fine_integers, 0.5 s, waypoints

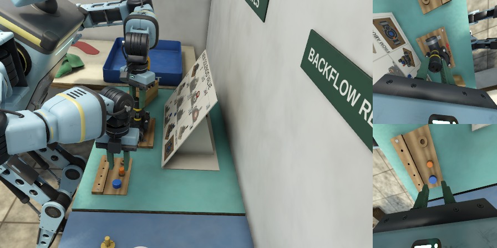R 414 -329 81, 0 0 -100, 100 -2 0, 32. L 430 -78 151, 0 0 -100, -85 52 0, 28. Base. Camera 580 -1047 703, 2 84 -54, 100 3 8
41412,-32922,8145,22419,21985,39,3162,42968,-7785,15117,-15326,27416,23,2773,0,0,0

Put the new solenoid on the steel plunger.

41406,-32923,8144,22419,21986,39,3162,42979,-7777,14253,-15322,27417,24,0,-11,-16,1
